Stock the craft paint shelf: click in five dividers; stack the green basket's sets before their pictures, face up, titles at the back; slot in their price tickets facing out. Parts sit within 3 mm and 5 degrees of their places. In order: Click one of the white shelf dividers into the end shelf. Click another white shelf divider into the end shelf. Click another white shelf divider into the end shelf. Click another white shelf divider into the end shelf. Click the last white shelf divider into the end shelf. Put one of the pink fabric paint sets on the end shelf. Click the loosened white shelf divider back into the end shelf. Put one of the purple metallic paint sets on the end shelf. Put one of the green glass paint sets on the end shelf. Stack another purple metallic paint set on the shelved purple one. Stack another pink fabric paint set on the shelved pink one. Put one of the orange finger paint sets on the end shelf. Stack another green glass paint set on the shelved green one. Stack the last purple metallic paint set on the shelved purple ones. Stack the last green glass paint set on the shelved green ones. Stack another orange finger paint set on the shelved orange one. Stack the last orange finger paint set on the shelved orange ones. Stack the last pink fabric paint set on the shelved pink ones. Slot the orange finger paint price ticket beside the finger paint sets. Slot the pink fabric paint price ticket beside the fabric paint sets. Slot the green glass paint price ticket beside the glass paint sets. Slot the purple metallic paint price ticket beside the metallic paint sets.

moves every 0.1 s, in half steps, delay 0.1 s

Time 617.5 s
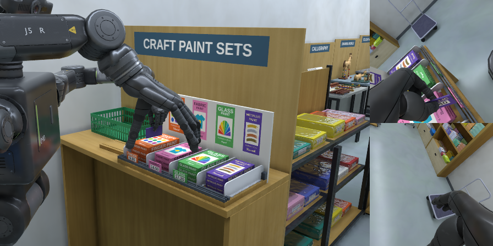C514 R488549410500600501600500507096t515488623i521606624m504606625r487607622l472604602e400504363 L468597602490599512433485573000t515459624i516446625m507455563r490457556l478459551e382549624

hold
hold
hold
hold
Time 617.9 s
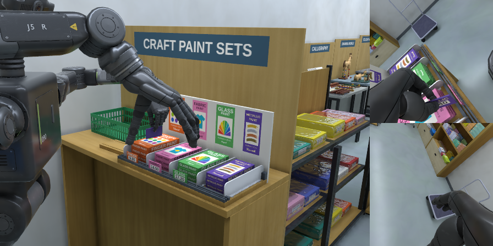C514 R487548414500600499600500507096t515488623i521606624m504606625r487607622l472604602e400505363 L468598606490599510433486573000t515459624i516446625m507455563r490457556l478459551e382549624

hold
hold
hold
L507498495500494500500
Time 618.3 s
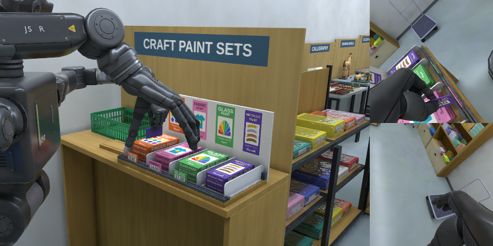C514 R488549411500600500600500507096t515488623i521606624m504606625r487607622l472604602e400505363 L468598604490599511433485573000t515459624i516446625m507455563r490457556l478459551e382549624

L514494484500486498500
L529488468498474498500
L543486453499460496500
L557484439499446496500
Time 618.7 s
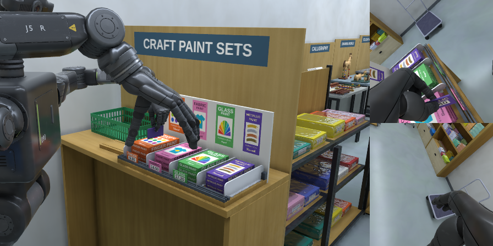C514 R487549412500600500600500507096t515488623i521606624m504606625r487607622l472604602e400505363 L470597601490599510427486567000t515459624i516446625m507455563r490457556l478459551e383550624

L564488430499436494500
L572498427499430492500
L576512430501430492500
L581532436501430492500
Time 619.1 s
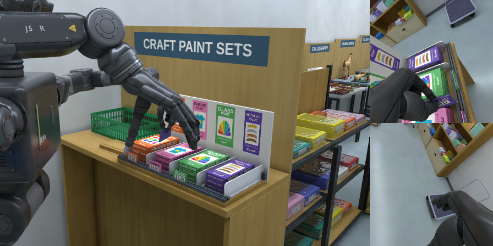C514 R488549412500600500600500507096t515488623i521606624m504606625r487607622l472604602e400505363 L482595588491599505406490532000t515459624i516446625m507455563r490457556l478459551e393552624

L583548441499430490500
L585558441501430490500e612538461
L581558438503430490500e620536448
L576556432505428493500
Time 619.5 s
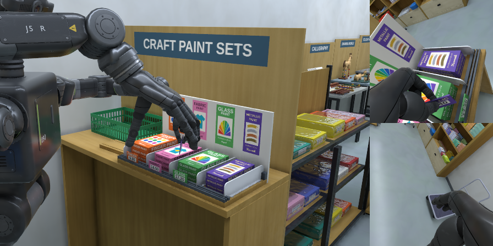C514 R488549412500600500600500507096t515488623i521606624m504606625r487607622l472604602e400505363 L499603576495600502401495486000t515459624i516446625m507455563r490457556l478459551e413558619

L571550425505428493500
L564544418507430493500
L556540417507432495500
L547540424506440497500
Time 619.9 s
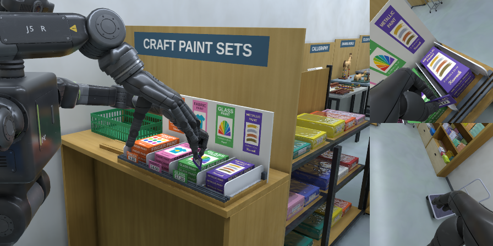C514 R488549412500600500600500507096t515488623i521606624m504606625r487607622l472604602e400505363 L514613561499600503419501441000t515459624i516446625m507455563r490457556l478459551e438567602

L534542440506452497500
L521542463506470499500
L511538481502482498500
L503526496
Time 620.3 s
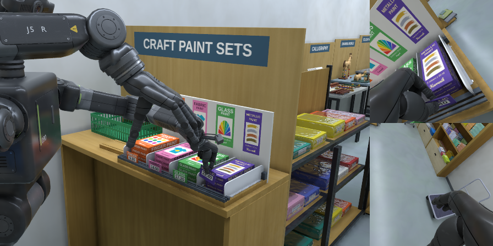C514 R488549411500600500600500507096t515488623i521606624m504606625r487607622l472604602e400505363 L522622548499600507443505418000t515459624i516446625m507455563r490457556l478459551e452573582

L498518502
L498508502e502496498
hold
hold
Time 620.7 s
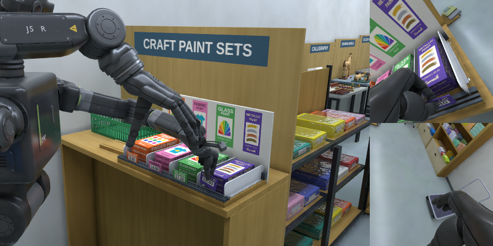C514 R488549412500600500600500507096t515488623i521606624m504606625r487607622l472604602e400505363 L522627548499600507446506416000t515459624i516446625m507455563r490457556l478459551e453575580

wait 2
L498498502500500500500
hold
L498502500504498503500
L496504499507498505500
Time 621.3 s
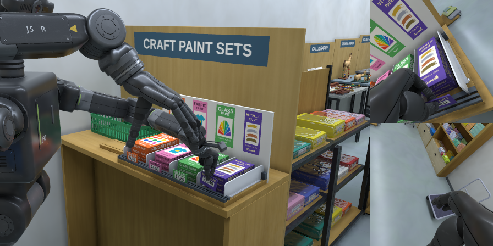C514 R488549412500600500600500507096t515488623i521606624m504606625r487607622l472604602e400505363 L522626548499600507446506416000t515459624i516446625m507455563r490457556l478459551e453574580

L496506499509498505500
L496506499507498505500
L496508499506498503500
L496508501
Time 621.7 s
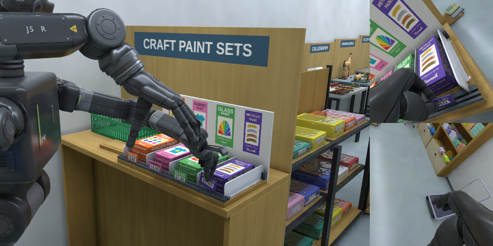C514 R488549412500600500600500507096t515488623i521606624m504606625r487607622l472604602e400505363 L522628547496599512447508416000t515459624i516446625m507455563r490457556l478459551e455575577

L497506504
L499504504
L501502504
L501502504
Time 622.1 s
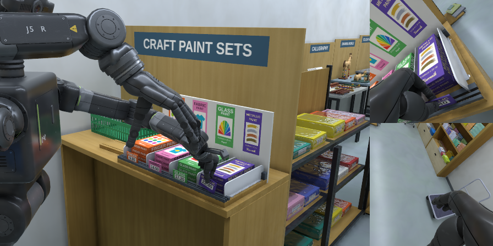C514 R488549412500600500600500507096t515488623i521606624m504606625r487607622l472604602e400505363 L522629548495599514447509415000t515459624i516446625m507455563r490457556l478459551e455575576

L499502504
L498504502
L496506501497500495500
L495508503491500491500
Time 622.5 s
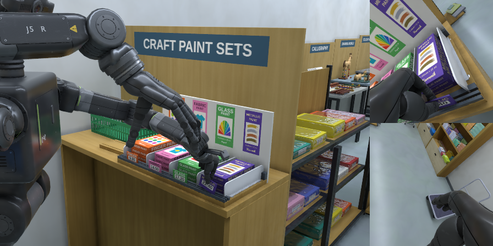C514 R488549412500600500600500507096t515488623i521606624m504606625r487607622l472604602e400505363 L522630548495599514447509416000t515459624i516446625m507455563r490457556l478459551e455576576

L493508507486500486500
L491508509482500481500
L493508507484500484500
L495506505488500486500
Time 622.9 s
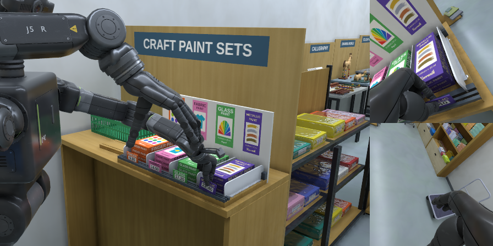C514 R488549412500600500600500507096t515488623i521606624m504606625r487607622l472604602e400505363 L521632548504600506448507415000t515459624i516446625m507455563r490457556l478459551e451578581

hold
L498502502
L498504502
L498506502
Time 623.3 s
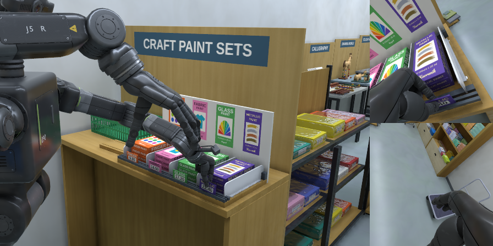C514 R488549412500600500600500507096t515488623i521606624m504606625r487607622l472604602e400505363 L521633548510600500448505415000t515459624i516446625m507455563r490457556l478459551e449579584

hold
hold
Lt502491497i501508497
L500498502t501497499i501503499
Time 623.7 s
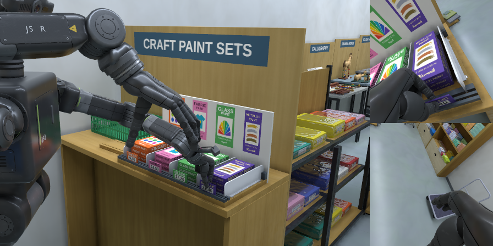C514 R488549412500600500600500507096t515488623i521606624m504606625r487607622l472604602e400505363 L521634548510600500448505415000t515459624i516446625m507455563r490457556l478459551e449580584

Lt500501500i500499500
Lt500502500i500499500
Lt500502500i500499500
L498496502t500502500i500498500
L498488502t500507500i499494500m500500502r500501501l500501501
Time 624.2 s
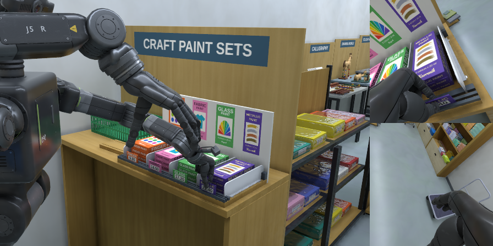C514 R488549412500600500600500507096t515488623i521606624m504606625r487607622l472604602e400505363 L521634549509600500448505415000t515461624i516444626m507455563r490457556l478459551e449580584

L498476502t500508500i499493500m500499504r500501502l501502503
L498460502t500506500i499495500m500501505r500502506l500502505
L498454500m500502507r500501504
L500464500r500501507
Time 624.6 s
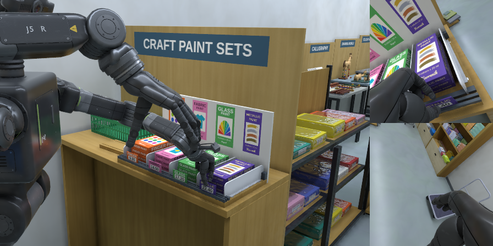C514 R488549412500600500600500507096t515488623i521606624m504606625r487607622l472604602e400505363 L521630549510600500448505415007t515468624i516438626m507454567r490458558l479461553e449578584

Lm500501505r500501505l500499503e504488503
hold
Lm500500502l501500502
Lr500500501l501500501
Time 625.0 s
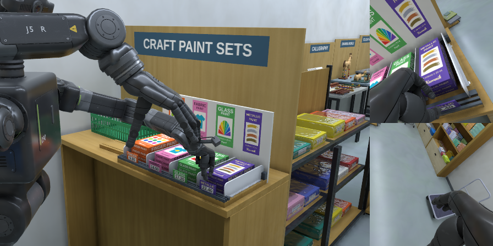C514 R488549412500600500600500507096t515488623i521606624m504606625r487607622l472604602e400505363 L521626548510600500448505415007t515469624i516437626m507457573r490460565l478460557e450576585

hold
Ll500500501
L495500503
hold
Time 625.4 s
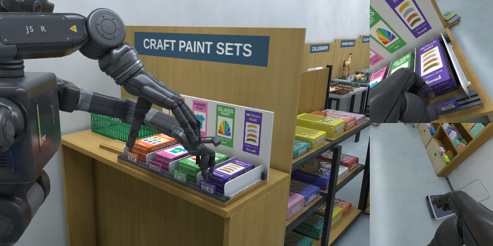C514 R488549412500600500600500507096t515488623i521606624m504606625r487607622l472604602e400505363 L521626548510600500448505415007t515469624i516437626m507457574r490460566l479460559e450576585

hold
hold
hold
hold
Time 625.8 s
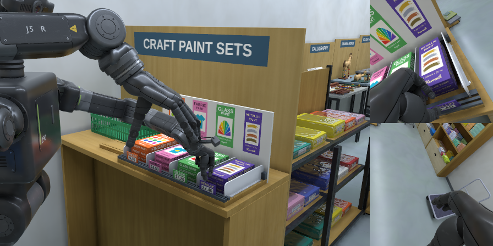C514 R488549412500600500600500507096t515488623i521606624m504606625r487607622l472604602e400505363 L521626549510600500448505415007t515469624i516437626m507457574r490460566l478460559e449576585

hold
L498496502
L496486499t500506500i499494500
L491472495t500511500i499489500
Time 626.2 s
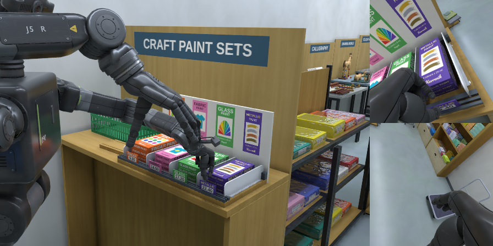C514 R488549412500600500600500507096t515488623i521606624m504606625r487607622l472604602e400505363 L521626549509600500448505415007t515469624i516437626m507457574r490460566l478460559e449576585

L480452483t500516500i499484500
L470438470i500488500
L459432458
L454434451e517466490
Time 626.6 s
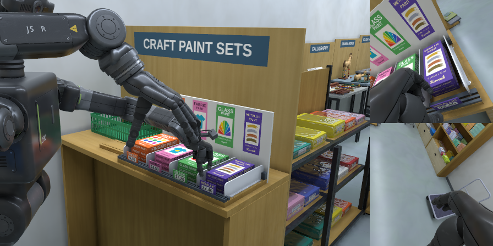C514 R488549412500600500600500507096t515488623i521606624m504606625r487607622l472604602e400505363 L518618545510600500448505415029t515483625i515423626m507457574r490460566l478460559e450574585

L450436451e521448491
L454440453e521440491
L464454465e517444490
L477468477e513454492
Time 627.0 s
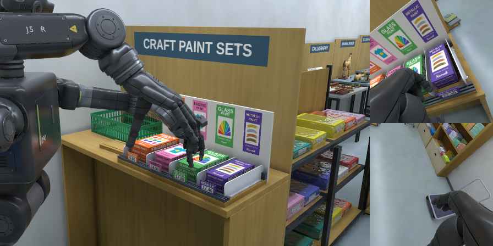C514 R488549412500600500600500507096t515488623i521606624m504606625r487607622l472604602e400505363 L509605536510599500448506415032t515486624i515421626m507457574r490460566l478460559e454565583

L487484490e506472497
hold
hold
hold
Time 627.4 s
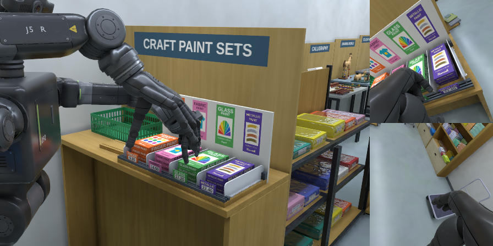C514 R488549411500600500600500507096t515488623i521606624m504606625r487607622l472604602e400505363 L505601532510600501448506415032t515486624i515421626m507457574r490460566l478460559e456559582

hold
hold
hold
hold
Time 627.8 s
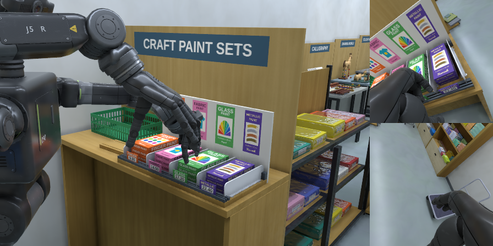C514 R488549412500600500600500507096t515488623i521606624m504606625r487607622l472604602e400505363 L506601532510600500448505415032t515486624i515421626m507457574r490460566l478460559e456559582

hold
hold
hold
hold
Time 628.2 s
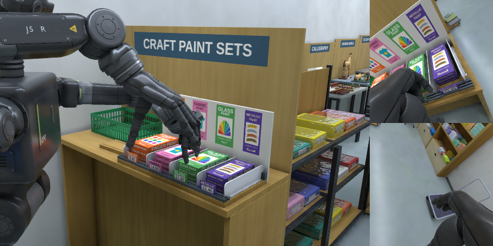C514 R488549412500600500600500507096t515488623i521606624m504606625r487607622l472604602e400505363 L506601532510600500448505415032t515486624i515421626m507457574r490460566l478460559e456559582

done
